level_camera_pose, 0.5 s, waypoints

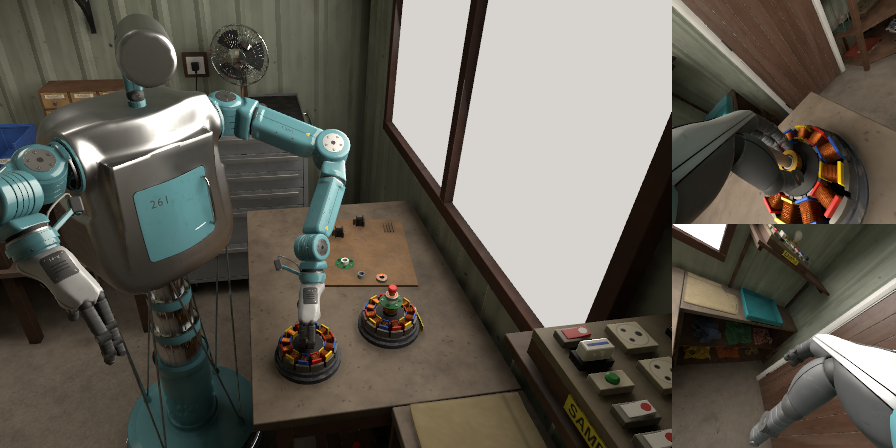R -344 523 513, 0 100 0, 79 0 -62, 96, tips 15 -12 123, 21 106 124, 4 106 125. L -52 881 862, -1 100 1, -8 -1 100, 31, tips 16 -23 124, 23 -69 125, 6 -70 125. Base. Camera 960, 1 54 84, 100 -2 0
R414631378500600500579500438096t500500500i500500500m500500500 L487720465499600501492499600031t500500500i500500500m500500500 B500500500

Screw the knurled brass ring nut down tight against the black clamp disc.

L488720465500600500409500540038t500502500i500496500m500496500
